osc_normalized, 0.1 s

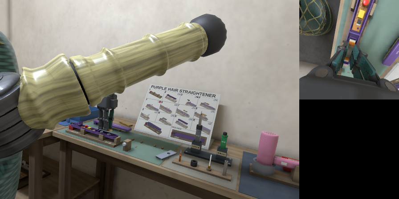R 586 -7 77, -1 -1 -100, 100 8 -1, 15. Base. Camera -101 -634 368, 85 50 -16, 52 -85 10

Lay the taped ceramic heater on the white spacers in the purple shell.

[-0.001, 0.004, -0.021, 0.000, 0.000, 0.000, 0.83, 0.000, 0.000, 0.000]
